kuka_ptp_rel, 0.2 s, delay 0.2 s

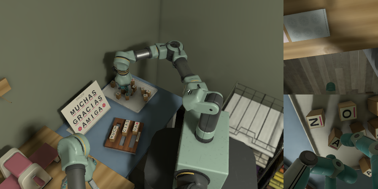R joints 100 67 -98 102 -122 110 -26, 457 -407 70, 0 0 -100, -91 -42 0, 35, tips 0 27 106, 21 12 147, -21 12 147. L joints 126 46 -100 111 -102 120 -67, 411 226 248, 0 0 -100, 0 -100 0, 142, tips 0 82 147, 71 -41 147, -71 -41 147. Torso joints 254. Base. Camera 119 580 1161, 16 -66 -73, -97 -23 0

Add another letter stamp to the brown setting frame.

R: PTP_REL {A1 -1.42, A2 -0.44, A3 0.10, A4 -0.31, A5 0.02, A6 -1.52, A7 0.89}
R: GRIP(34.4)
